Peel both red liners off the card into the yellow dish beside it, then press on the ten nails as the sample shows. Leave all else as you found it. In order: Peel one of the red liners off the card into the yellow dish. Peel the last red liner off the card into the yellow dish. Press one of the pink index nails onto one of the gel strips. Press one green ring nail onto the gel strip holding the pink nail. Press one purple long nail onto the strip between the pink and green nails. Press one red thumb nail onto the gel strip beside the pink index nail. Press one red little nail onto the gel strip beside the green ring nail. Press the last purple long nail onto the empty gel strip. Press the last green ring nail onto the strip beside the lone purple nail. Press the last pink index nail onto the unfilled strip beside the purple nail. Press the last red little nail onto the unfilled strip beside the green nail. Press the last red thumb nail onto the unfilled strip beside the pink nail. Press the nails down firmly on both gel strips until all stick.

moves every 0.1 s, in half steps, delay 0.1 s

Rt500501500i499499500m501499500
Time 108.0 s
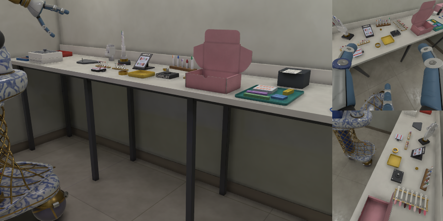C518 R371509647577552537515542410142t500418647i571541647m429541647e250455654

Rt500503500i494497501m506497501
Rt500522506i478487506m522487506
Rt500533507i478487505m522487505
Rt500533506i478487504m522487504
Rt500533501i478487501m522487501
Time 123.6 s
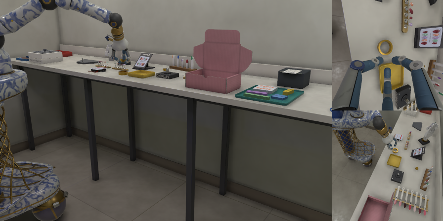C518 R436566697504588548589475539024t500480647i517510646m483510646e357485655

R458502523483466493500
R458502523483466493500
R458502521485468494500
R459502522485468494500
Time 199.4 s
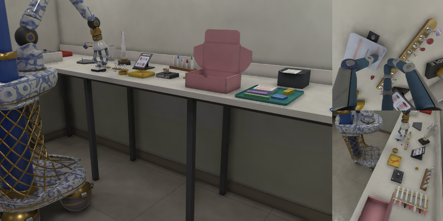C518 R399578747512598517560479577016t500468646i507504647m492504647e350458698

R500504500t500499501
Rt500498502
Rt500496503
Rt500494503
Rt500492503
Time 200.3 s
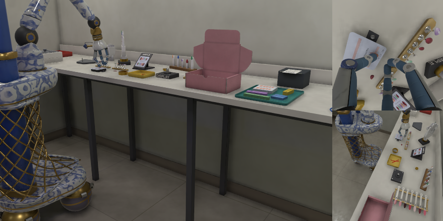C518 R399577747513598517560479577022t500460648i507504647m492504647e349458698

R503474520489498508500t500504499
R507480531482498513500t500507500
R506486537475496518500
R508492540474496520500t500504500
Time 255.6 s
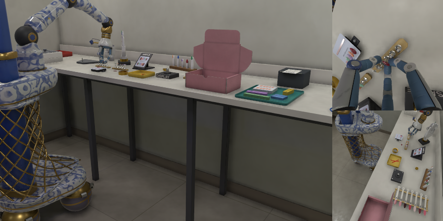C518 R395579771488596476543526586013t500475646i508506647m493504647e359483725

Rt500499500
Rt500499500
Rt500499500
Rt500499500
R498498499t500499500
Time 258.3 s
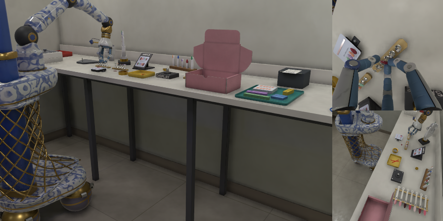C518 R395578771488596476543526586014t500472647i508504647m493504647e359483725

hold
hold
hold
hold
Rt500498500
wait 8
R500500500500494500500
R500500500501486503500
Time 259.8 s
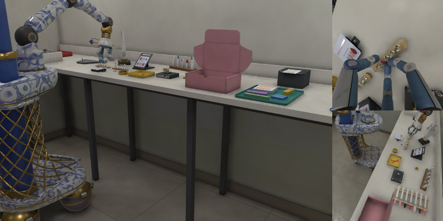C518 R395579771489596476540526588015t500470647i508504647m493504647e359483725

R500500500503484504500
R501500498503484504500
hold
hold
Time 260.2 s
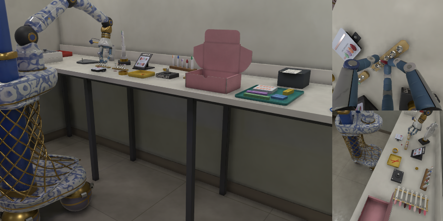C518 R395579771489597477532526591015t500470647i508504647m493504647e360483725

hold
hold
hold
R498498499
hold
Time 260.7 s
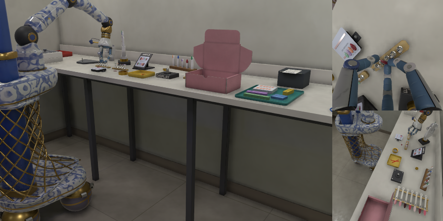C518 R395578771489597477532526591015t500470647i508504647m493504647e360483725

R498500499500498500500
Ri499499500
hold
R500498500
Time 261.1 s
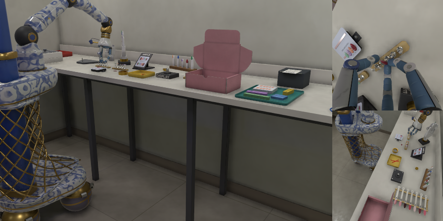C518 R394579770489597476531526591015t500470647i508504647m493504647e359483725

hold
Ri498499499
hold
Rt500501500i499500499
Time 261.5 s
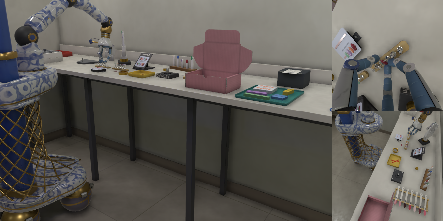C518 R394578771489597476531526591015t500470647i507504647m493504647e359483725

Ri499500499
hold
Rt500501500
hold
hold
Rt500501500
hold
Rt500501500
Rt500501500
Rt500501500
Rt500502500
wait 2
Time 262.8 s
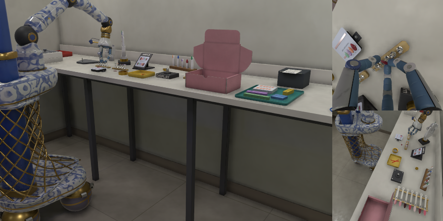C518 R394578770489597476531526591013t500474647i507505647m493504647e359483725

Rt500502500i500499500
hold
Rt500502500
Rt500503499i499499499
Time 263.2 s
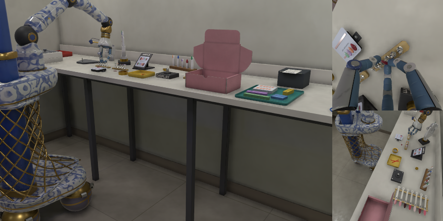C518 R394578770489597476531526591012t500475647i508505647m493504647e359483725

hold
Ri499499500
Rm500499499
hold
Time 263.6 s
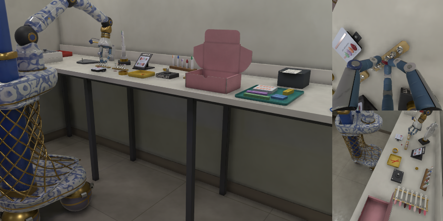C518 R394578770489597476531526591012t500476647i508505647m493505647e359483725

hold
hold
R500498500
hold
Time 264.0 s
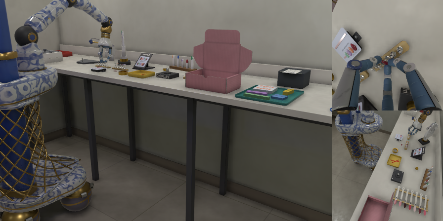C518 R394578770489597476531526591012t500476647i508505647m492505647e359483725

R500498500
R500498500
R500496500
hold
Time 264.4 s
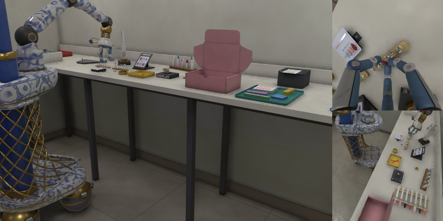C518 R394578771489597476531526591012t500476647i508505647m492505647e359483725

hold
hold
R500486500
R501474498500502500500
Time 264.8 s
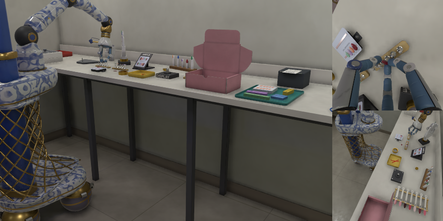C518 R394576771489597476531526591012t500476647i508505647m492505647e359482724

R506468485503504499500
R514470469506508497500
R525482443510516494500
R535496424514522491500
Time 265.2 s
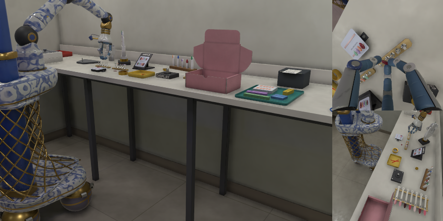C518 R397571764490598481538521590012t500476647i508505647m492505647e358475718

R540504410515524490500
R538506409517524489500
R529508418515522490500
R516510431512520490500
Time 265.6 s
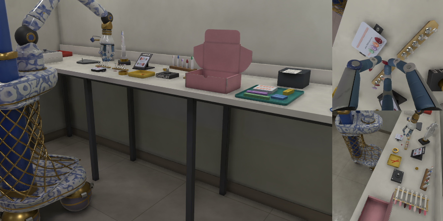C518 R405573746495600494554507584012t500476647i508505647m492504647e357465705

R497514449510516494500
R485516463507512495500
R485514476504508497500
R490508485501504498500
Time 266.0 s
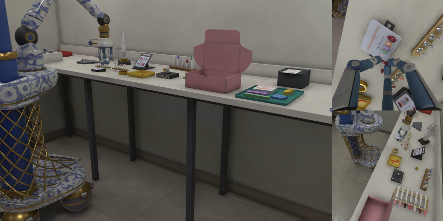C518 R404576738499600500562500578012t500476647i508505647m492504647e355461700

R495504493501502498500
R496502495
hold
hold
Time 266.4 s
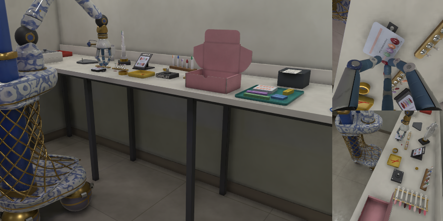C518 R403577737500600500563500578012t500476647i508505647m492504647e354460699

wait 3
R500506500
R500512500
R500514500500498500500
R500512500
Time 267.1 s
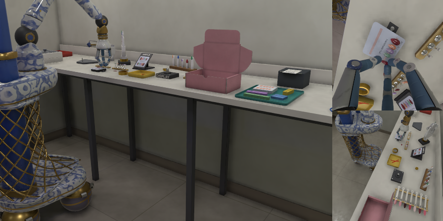C518 R403578737500600500563500578012t500476647i508505647m492504647e355461700

R500510500500498500500
R500506500
hold
R500500500
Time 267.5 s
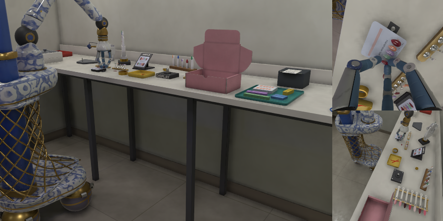C518 R403580737500600500562500579012t500476647i508505647m492504647e356462700

hold
hold
Rt500499499
hold
Rt500499500
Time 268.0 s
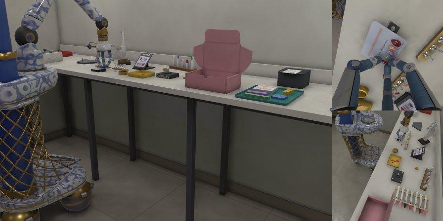C518 R403580737500600500562500579013t500475646i508505647m492504646e356462700

Rt500498500i500499499m501500500
hold
hold
Rt500498500
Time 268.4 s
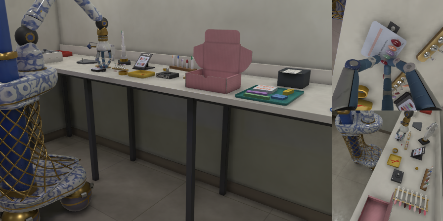C518 R403580737500600500562500579014t500472646i508504647m492504647e356462700

Rt500498500i499500500
Rt500497500
hold
Rt500497500
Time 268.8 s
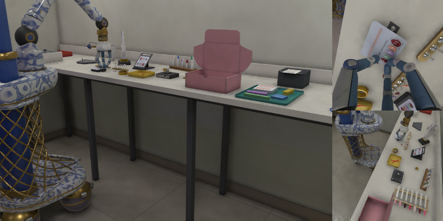C518 R403580737500600500562500579016t500469646i507504647m493504647e356462700

Rt500497500
hold
R500494500
R500490500
R500490500
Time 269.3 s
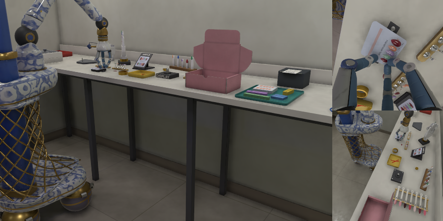C518 R403579737500600500562500579018t500467646i507504647m493504647e355461700

R500494500
hold
hold
hold
R504496505505500498500
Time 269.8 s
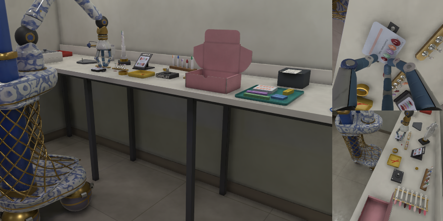C518 R403578737500600500562500579018t500467646i507504647m493504647e355461700

R507492508511500492500
R509492514518500487500
R511496517523500483500
R511502513519500485500
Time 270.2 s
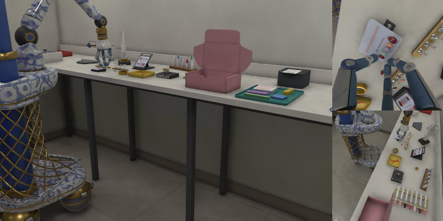C518 R405577740506599510561488578018t500467646i507504647m493504647e353459696

R507506508512502490500
R504506505
R501504503
R500504500t500499501
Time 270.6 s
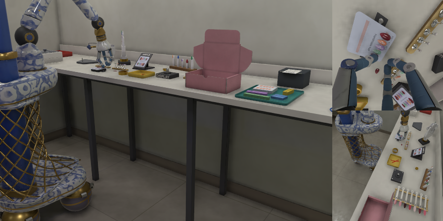C518 R407578741513598517561479576017t500467646i507504647m493504647e354459695

R500506500
hold
hold
R501506503t500497502
hold
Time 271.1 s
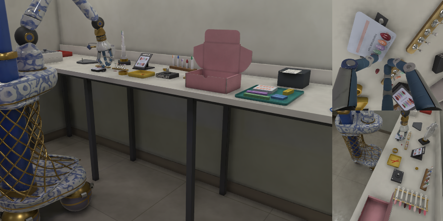C518 R407578741512598517561479577017t500468646i507504647m493504647e354459696

Rt500496502
hold
Rt500495501
Rt500495500
hold
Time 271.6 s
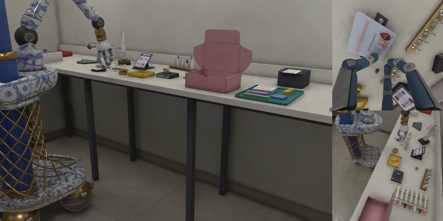C518 R407578741512598516561480577017t500467647i507504647m493504647e354459696

R500506500
R500494500
R503482499t500497501
R515476497496500503500t500500501
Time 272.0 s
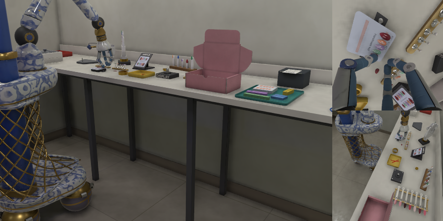C518 R407577741512598517561479577020t500463647i507504647m493504647e353458695

R533476493492500507500t500502500
R557482489484500514500t500502500
R575486485476500519500t500502500
R585490484473500522500
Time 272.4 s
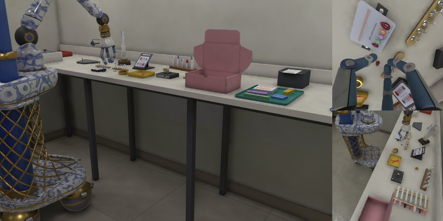C518 R415573739505600508562490578019t500465647i507504647m493504647e360463698

R584492485471500521500t500501500
R573498493475500518500
R558506506478500516500
R543512518482500513500
